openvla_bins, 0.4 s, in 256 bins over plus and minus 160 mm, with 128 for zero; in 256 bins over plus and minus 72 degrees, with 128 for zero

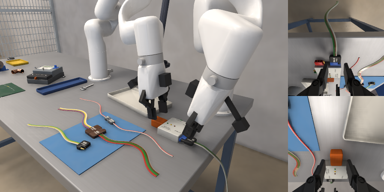R 44 43 654, 14 95 28, 64 -30 70, 51. L 137 84 549, -23 80 56, -65 30 -70, 38. Camera 356, 0 -92 -39

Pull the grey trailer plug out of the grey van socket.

82 110 135 123 135 127 96 70 110 146 126 134 130 94
